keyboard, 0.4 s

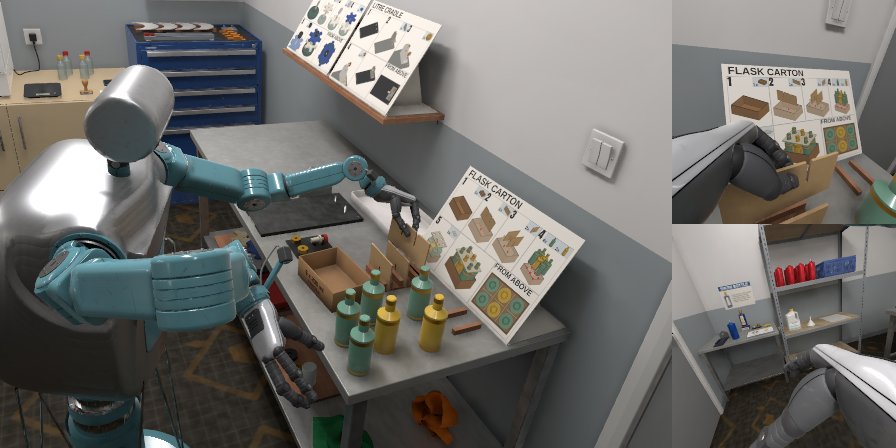R 17 651 668, 78 61 -9, -11 0 -99, 96, tips 15 -12 123, 21 106 124, 4 106 125. L 257 730 1275, 28 71 -64, -92 1 -40, 0, tips 15 -37 124, 21 -52 125, 3 -51 125. Base. Camera 872, 4 49 87, 100 -8 0

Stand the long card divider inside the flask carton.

L> a69 r37 s26 e3
